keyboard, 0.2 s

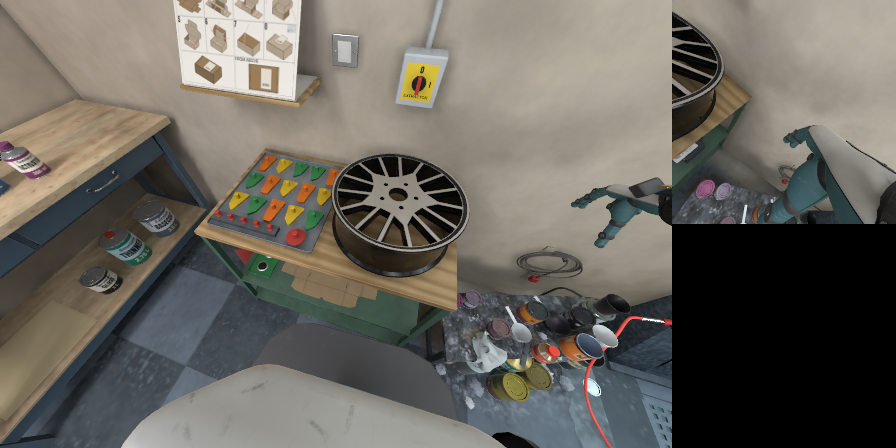R 592 420 319, 0 100 0, 25 0 97, 96, tips 15 -12 123, 23 106 124, 6 106 125, -10 39 69, -22 39 60. Base. Head 14 52. Camera 1485, -1 80 60, 100 1 0

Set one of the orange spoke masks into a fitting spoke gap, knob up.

> f21 w1
